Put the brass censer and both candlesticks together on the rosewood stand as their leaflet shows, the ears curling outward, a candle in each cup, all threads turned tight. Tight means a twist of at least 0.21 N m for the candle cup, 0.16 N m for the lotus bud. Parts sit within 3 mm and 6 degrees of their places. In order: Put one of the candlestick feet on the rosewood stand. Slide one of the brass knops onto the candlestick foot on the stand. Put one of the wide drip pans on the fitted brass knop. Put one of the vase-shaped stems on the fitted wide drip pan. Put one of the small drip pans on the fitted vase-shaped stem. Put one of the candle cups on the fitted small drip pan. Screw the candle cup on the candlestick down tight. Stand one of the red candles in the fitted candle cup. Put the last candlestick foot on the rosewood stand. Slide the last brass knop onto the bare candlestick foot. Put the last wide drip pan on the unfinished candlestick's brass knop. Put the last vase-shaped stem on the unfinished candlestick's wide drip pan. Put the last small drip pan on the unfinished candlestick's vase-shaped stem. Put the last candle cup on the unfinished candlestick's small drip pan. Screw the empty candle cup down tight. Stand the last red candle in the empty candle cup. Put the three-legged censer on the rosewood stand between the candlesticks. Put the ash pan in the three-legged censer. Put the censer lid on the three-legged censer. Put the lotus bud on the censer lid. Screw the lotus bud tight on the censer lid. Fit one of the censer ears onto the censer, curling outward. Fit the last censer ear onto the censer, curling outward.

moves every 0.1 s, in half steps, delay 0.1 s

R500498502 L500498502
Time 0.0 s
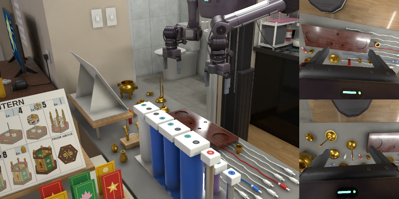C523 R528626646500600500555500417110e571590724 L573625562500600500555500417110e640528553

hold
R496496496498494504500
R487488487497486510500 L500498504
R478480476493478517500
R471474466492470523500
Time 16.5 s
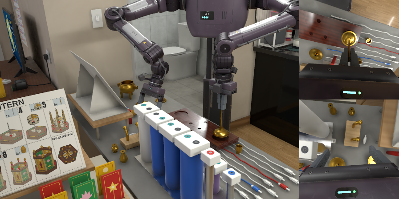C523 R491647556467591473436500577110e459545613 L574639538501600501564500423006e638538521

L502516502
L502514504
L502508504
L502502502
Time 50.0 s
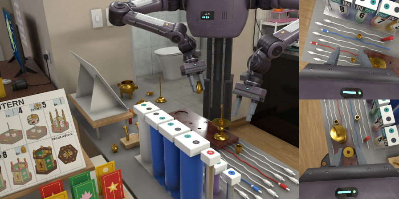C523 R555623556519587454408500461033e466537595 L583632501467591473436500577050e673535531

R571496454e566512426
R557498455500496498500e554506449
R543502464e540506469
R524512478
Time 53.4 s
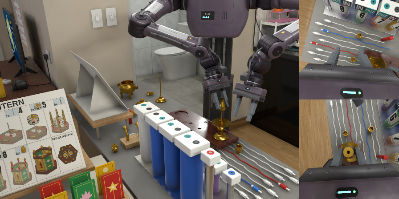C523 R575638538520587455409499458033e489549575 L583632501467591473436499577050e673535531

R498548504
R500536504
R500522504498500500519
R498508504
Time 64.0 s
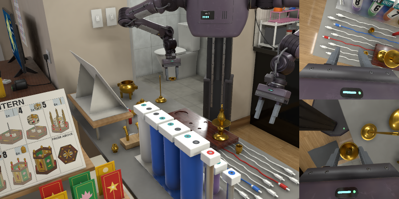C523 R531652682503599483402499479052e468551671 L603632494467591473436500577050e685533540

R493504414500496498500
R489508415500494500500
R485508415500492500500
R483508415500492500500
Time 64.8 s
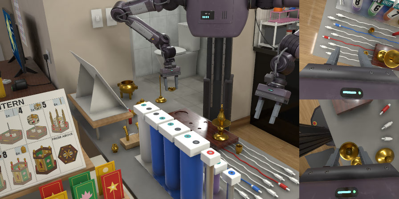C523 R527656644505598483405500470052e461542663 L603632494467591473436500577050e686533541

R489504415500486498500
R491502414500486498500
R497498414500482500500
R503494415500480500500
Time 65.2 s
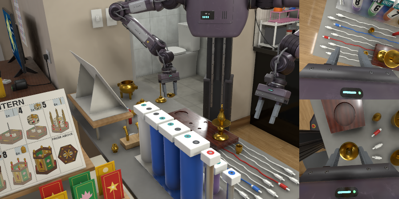C523 R524657625507598484408500460052e459541659 L603632494467591473436500577050e686533541

R509490417500480500500
R511486417500478500500
R520480420502474500500
R526476424502472500500
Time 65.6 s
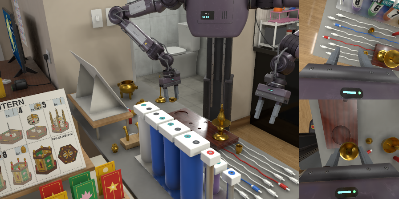C523 R525655605510598484416500446052e459549653 L603632494467591473436500577050e686533541

R534472427500472500500e512558427
R541466433500472500500e515554417
R545462438500470502500e523552408
R549460442500472502500e526544400
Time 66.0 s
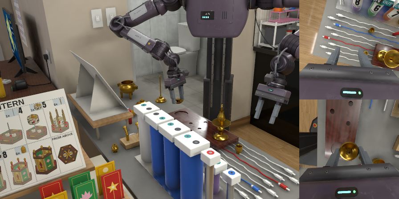C523 R533649588513598487429500429052e462561638 L603632494467591473436500577050e686533541

R551460442500474500500e532530393
R551460442502478500500e531508385
R552460444502482500500e530484377
R552460444500488500500e530464379
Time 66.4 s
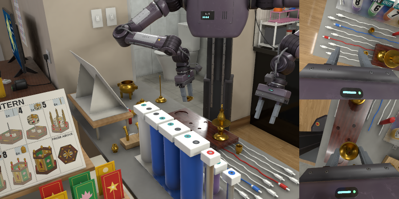C523 R544640575515598490444500417052e468567616 L603632494467591473436500577050e686533541

R551460442e535448385
R551462440500506500500e540440394
R551464440500518500500e546438404
R551466442500528500500e551436414
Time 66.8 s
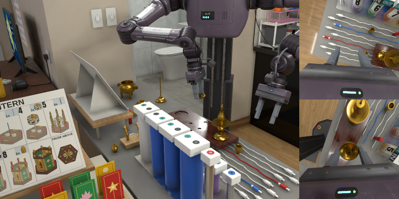C523 R555632561515599491447500415052e476557590 L603632494467591473436500577050e686533541

R546474444498534500500e551442430
R540484453498536498500e550450446
R527496468500528498500e537468465
R515506481500516500500e524486480
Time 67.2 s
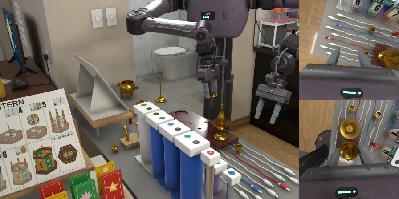C523 R566627549512599488428500430052e487544574 L603632494467591473436499577050e686533541

R505506492e513496491
R500502500498502500500
hold
R500498504
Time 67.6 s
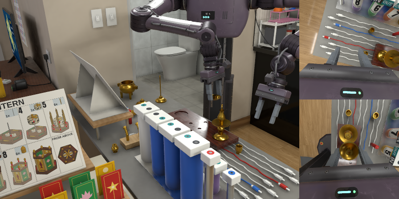C523 R568628546511599486423500436052e491542571 L603632494467591473436500577050e686533541

hold
R506500498
R511502489
R520504478
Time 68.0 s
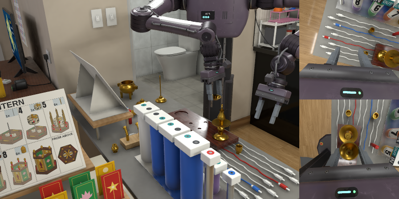C523 R569628545511598486423499436052e492542571 L603632494467591473436500577050e686533541

R528504472500500498500
R524502476
R515502485
R505506494
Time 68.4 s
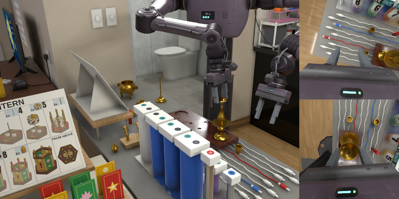C523 R574629540511598487423500436052e497543568 L603632494467591473436499577050e686533541

R500508500
R498510502
R498510504
hold
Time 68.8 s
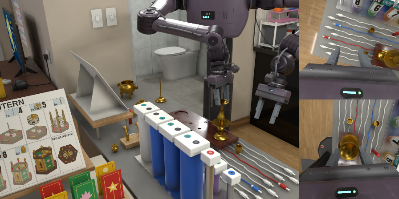C523 R575631538511598486423500436052e498544568 L603632494467591473436500577050e686533541

hold
hold
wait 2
R498496504
hold
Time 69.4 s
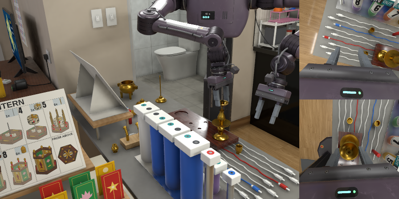C523 R575632539511598486423500436052e498545568 L603632494467591473436499577050e686533541

hold
hold
R498514504
R498528504
R498526502
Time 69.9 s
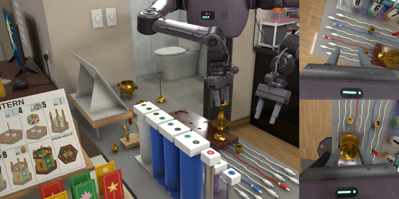C523 R575633539511598486423500436052e498545568 L603632494467591473436499577050e686533541

R498518502500500500516
R498510504
hold
hold
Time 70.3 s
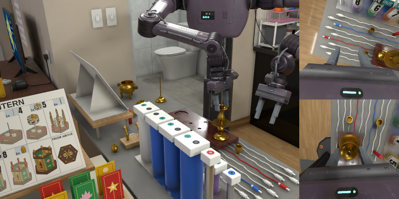C523 R575638539511598486423500436052e499547569 L603632494467591473436499577050e686533541

R498498502
hold
hold
hold
R498476502
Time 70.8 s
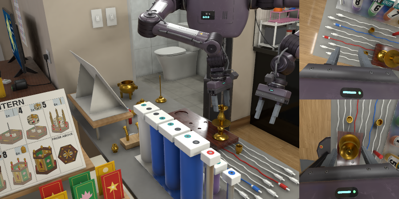C523 R574638539511598486423500436068e499547569 L603632494467591473436499577050e686533541

R498454502 L498500504500498498500
R498440502 L495508510502490496500
R496440504e495456492 L491520517505478494500
R482454503498504498500e488448497 L486534527509464489500
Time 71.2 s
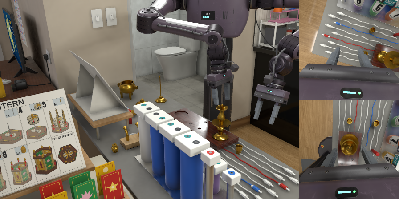C523 R574628539511598486423500436068e498543568 L602633495471592473432500573050e685533540

R468472505498510498500 L481546536513454487500
R452492506496516496500 L477552540517450489500
R442510507492518495500 L475554542519446488500e421534460
R435532509489522493500e436530551 L477554544521446490500e421536468
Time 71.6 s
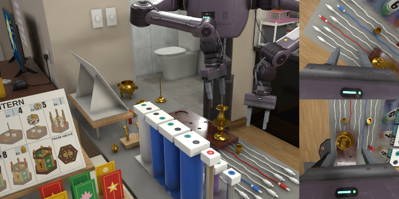C523 R566624539512598482418500443068e491536570 L598644502488596477411499545050e673539532

R428546508489526493500e433540562 L475552544521446492500e428540478
R420556508487530493500 L478552546522446494500
R416560509483532493500 L478552546522448498500
R414560509484532495500 L479554538518454501500
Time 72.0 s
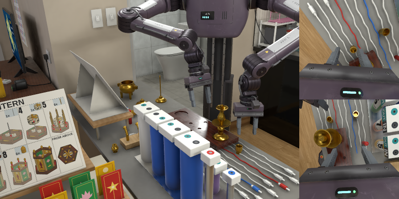C523 R550634540512595471408500462068e477543583 L593656512500600491400500505050e658547527

R418554509486530497500 L482556530514464501500
R436542505488524497500 L489550517508480501500
R458528503492516499500 L496538506
R480514504 L502520502500500500500
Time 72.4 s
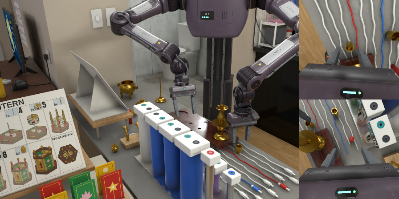C523 R534646541508591460402500481068e466548599 L590668517500600500401500483050e651556528

R496504502498502500500 L502504502500500500500
L502498502
R502498502
hold
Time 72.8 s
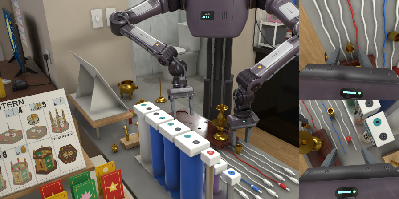C523 R533647541507591459401500483068e465549601 L590670517500600500401500483050e650558529

hold
hold
R504498500
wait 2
R500500502
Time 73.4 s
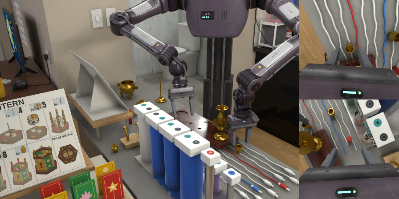C523 R533647541507591459401500483068e465549601 L590670517500600500401500483050e650558528

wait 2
L498500502
L498508504
L498524504
L500534504
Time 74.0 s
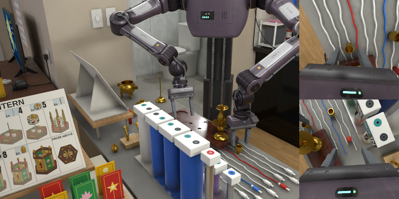C523 R533647541507591459401500483068e465549601 L589671517500600500401500483050e649558529

L498534504
L500526502500500500460
L500514502500500500460
L500504500498500500460
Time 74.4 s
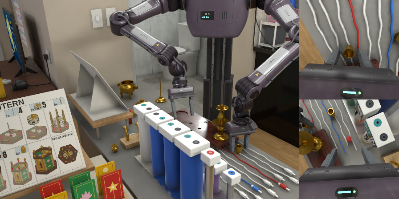C523 R533647541507591459401500483068e465549601 L589678517500600500401501483050e646562530

hold
L502498502500500500460
L502498502500500500468
hold
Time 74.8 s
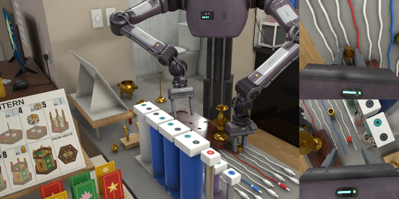C523 R533647541507591459401500483068e465549601 L589678517501600500401500483028e646562530

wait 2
L500474502500498502500
L500448504500492502500
L496420506500472500500e521468488
L493404513500448498500e521468490
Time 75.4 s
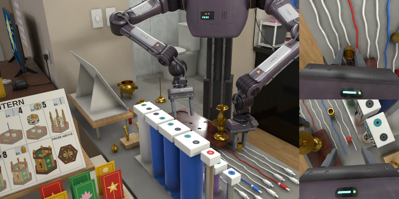C523 R533647541507591459401500483068e465549601 L589673517499600500402499480028e649560529

L489398515500424500500e520476494
L487404517502406500500e514484497
L487410519502402500500e506488498
L487412519500402500500e497478492
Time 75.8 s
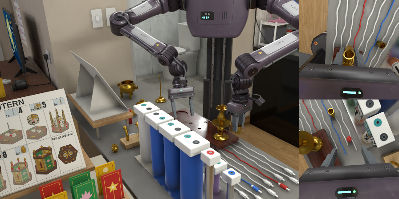C523 R533647541507591459401500483068e465549601 L587652520500600500426499433028e655554528

L485412517500402500500e488448481
L485410519502402500500e480420474
L485418519502410500500e476414476
L486432521502420498500e472416480
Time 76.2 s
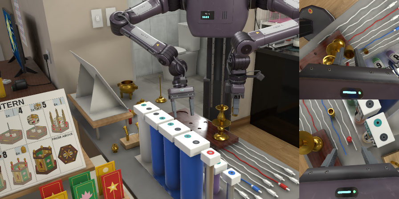C523 R533647541507591459401500483068e466549601 L584633524499600500491499400028e654543525

Re500496496 L484452525502428500500e467426487
Re500494496 L478470530500434500500e463442491
Re502498498 L473486536500440500500e455456494
L473498540500446500500e454480496
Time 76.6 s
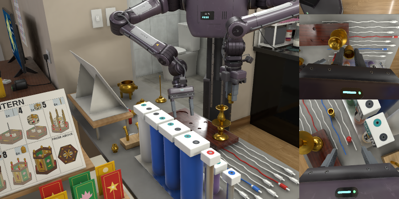C523 R533646541507591458401500483068e465549601 L580622528500600500545500411028e648527522

Re500498498 L478510530500462500500e468504497
L489522519500478500500e480518498
L496518506500490502500
L502508504
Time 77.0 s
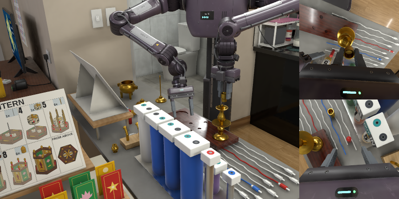C523 R533646541507591458401500483068e466548600 L575624535500600500570500428028e641526521

hold
L502498502500500500500
L500498502
L499498508
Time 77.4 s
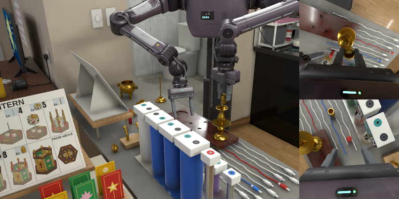C523 R533647541507591459401500483068e466549600 L575625535500600500571500429028e641527521

L497500514
L497504518
L499506518
L501512512
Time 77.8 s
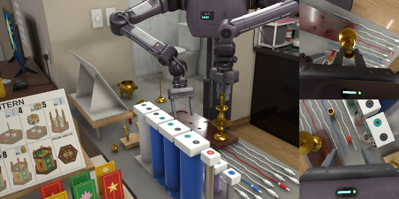C523 R533647541507591459401500483068e466549601 L574626537500600500571500429028e640528521

L500518506
L500518504
L502512502
hold
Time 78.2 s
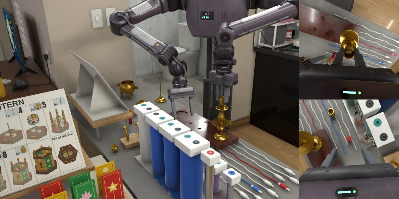C523 R533647541507591459401500483068e466549601 L574629539500600500570500429028e638530521

hold
L500502502500544500500
L500502502500588500500e488478499
L502502502500602500500
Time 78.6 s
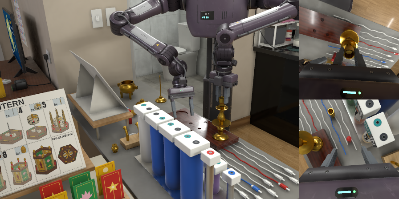C523 R533647541507591459401500483068e466549601 L574630539500600500561500420028e638530521

L500502502500604500500
L500502502500604500500e484476501
L502502502500604502500
L502502502500604502500
